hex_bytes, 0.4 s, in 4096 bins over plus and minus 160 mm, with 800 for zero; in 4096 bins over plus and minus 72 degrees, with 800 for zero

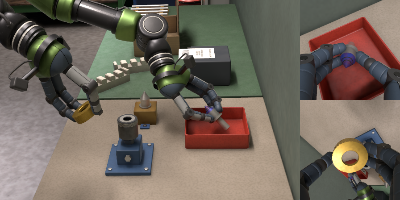R -140 418 806, 46 89 -1, -71 38 60, 42, tips 0 -31 145, 12 28 146, -12 28 146. L 111 543 998, 73 61 -30, -51 20 -83, 13, tips 0 15 144, 12 -14 146, -12 -16 147. Camera 598, -2 45 89, 100 5 0

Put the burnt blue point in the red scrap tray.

800800800800800800C8F8008008008008008008008008007AA81E84B800800800FEE800800800800800800800800800
